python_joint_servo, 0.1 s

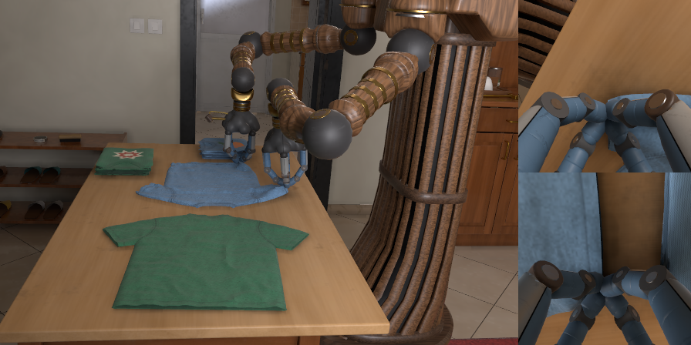R joints 43 83 -107 127 74 -84 -133, 502 -129 25, 0 -5 -100, -77 -64 3, 4, tips 0 -13 174, 7 -2 171, 0 11 173, -10 1 172. L joints 52 72 -106 140 74 -94 -11, 375 131 35, -14 0 -99, 19 98 -3, 2, tips 0 12 174, 9 1 172, 0 -9 173, -10 0 172. Torso joints 249. Base. Camera 662 1616 584, -13 -94 -33, -99 11 5
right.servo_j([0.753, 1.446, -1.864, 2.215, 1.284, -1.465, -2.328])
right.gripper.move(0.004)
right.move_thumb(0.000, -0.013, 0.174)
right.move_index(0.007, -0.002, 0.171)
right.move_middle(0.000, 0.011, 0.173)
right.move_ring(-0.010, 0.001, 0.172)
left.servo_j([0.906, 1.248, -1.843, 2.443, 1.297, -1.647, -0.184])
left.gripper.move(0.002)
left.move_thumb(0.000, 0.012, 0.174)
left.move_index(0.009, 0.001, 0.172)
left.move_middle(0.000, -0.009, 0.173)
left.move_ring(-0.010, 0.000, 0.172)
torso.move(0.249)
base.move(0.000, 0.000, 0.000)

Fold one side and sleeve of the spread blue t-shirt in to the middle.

right.servo_j([0.755, 1.450, -1.857, 2.224, 1.292, -1.471, -2.323])
right.gripper.move(0.000)
right.move_thumb(0.000, 0.000, 0.166)
right.move_index(-0.009, 0.000, 0.161)
right.move_middle(0.000, -0.010, 0.160)
right.move_ring(0.009, 0.000, 0.160)
left.gripper.move(0.000)
left.move_thumb(0.000, -0.001, 0.166)
left.move_index(-0.009, 0.000, 0.159)
left.move_middle(0.000, 0.011, 0.159)
left.move_ring(0.009, 0.000, 0.159)
